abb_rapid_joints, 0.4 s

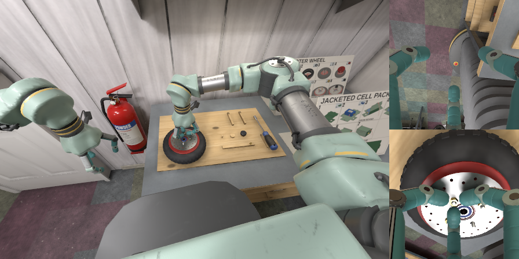R joints 93 20 -103 97 -117 93 38, 491 -58 75, 0 -1 -100, -98 -18 0, 15, tips 0 -16 132, 14 8 132, -14 7 132. L joints 98 54 -94 127 -120 108 -19, 393 241 148, 1 0 -100, 54 -84 0, 70, tips 0 43 147, 37 -21 147, -37 -21 147. Torso joints 392. Base. Head -13 49. Camera 102 -16 563, 63 -14 -76, -22 -98 0
T_ROB_R: MoveAbsJ [93.4,20.2,-102.9,97.5,-116.8,93.4,38.3], vmax, fine, tool0;
T_ROB_R: g_MoveTo 15.5;
T_ROB_R: Set_thumb [0.0,-15.7,132.3];
T_ROB_R: Set_index [13.9,7.8,132.4];
T_ROB_R: Set_middle [-13.7,7.3,132.2];
T_ROB_L: MoveAbsJ [98.3,54.5,-94.2,127.2,-119.7,108.1,-19.3], vmax, fine, tool0;
T_ROB_L: g_MoveTo 69.6;
T_ROB_L: Set_thumb [0.0,43.1,146.6];
T_ROB_L: Set_index [37.1,-21.4,147.0];
T_ROB_L: Set_middle [-36.7,-21.2,146.8];
Set_torso [391.9];
Set_base [0.0,0.0,0.0];
Set_head [-12.6,49.3];

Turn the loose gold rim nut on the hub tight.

T_ROB_R: MoveAbsJ [97.9,19.2,-109.4,97.6,-110.1,85.9,-23.7], vmax, fine, tool0;
T_ROB_R: Set_index [13.7,8.4,132.4];
T_ROB_R: Set_middle [-14.0,7.7,132.2];
T_ROB_L: g_MoveTo 69.9;
T_ROB_L: Set_index [37.4,-21.5,147.0];
T_ROB_L: Set_middle [-36.9,-21.0,146.8];
